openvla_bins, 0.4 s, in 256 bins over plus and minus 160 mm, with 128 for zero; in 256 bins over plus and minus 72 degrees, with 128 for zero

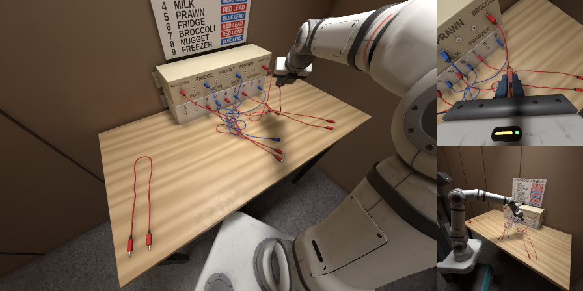R 249 -254 586, 5 6 100, 99 9 -5, 11. Base. Head 26 52. Camera 491, 0 -62 -78

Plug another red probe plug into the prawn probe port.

82 98 152 129 98 89 0 128 128 128 128 128
